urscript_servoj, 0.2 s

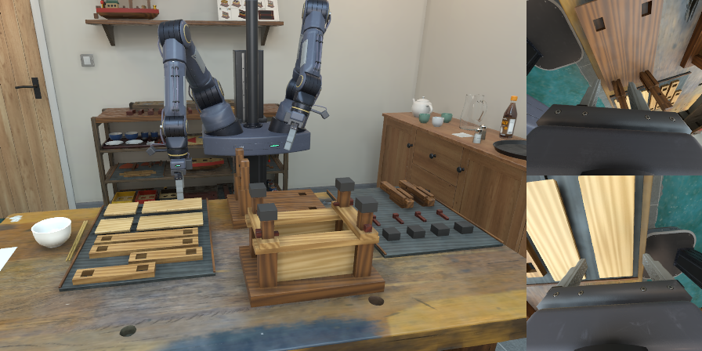R joints 6 43 -18 106 -15 26 84, 429 -323 76, 0 0 -100, -100 0 0, 103. L joints -35 31 -26 117 23 29 63, 417 59 212, 12 -34 -93, 93 -29 23, 50. Torso joints 567. Base. Camera 1673 -254 562, -93 17 -34, 18 98 0
servoj([0.1099, 0.7520, -0.3148, 1.8569, -0.2641, 0.4516, 1.4682]) # right
rq_move(16) # right
servoj([-0.6169, 0.5479, -0.4475, 2.0423, 0.4053, 0.5077, 1.1031]) # left
rq_move(139) # left
set_torso([0.567])
set_base([0.000, 0.000, 0.0000])

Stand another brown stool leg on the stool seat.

servoj([0.1095, 0.7516, -0.3153, 1.8576, -0.2643, 0.4507, 1.4686]) # right
servoj([-0.5221, 0.4751, -0.4752, 2.1438, 0.2712, 0.3805, 0.8802]) # left
